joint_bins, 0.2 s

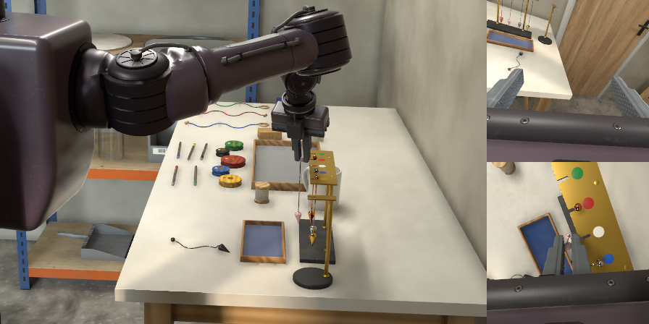R joints 106 51 -118 74 -60 3 -57, 650 -390 203, 36 -5 -93, -15 -99 0, 9. L joints 69 65 -94 94 -23 61 -118, 461 129 216, -13 -98 -17, -96 8 28, 110. Torso joints 769. Camera -949 -570 750, 93 18 -33, 20 -98 3

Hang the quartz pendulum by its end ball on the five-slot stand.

128 127 128 125 128 129 126 13 128 128 128 128 128 128 128 255 128
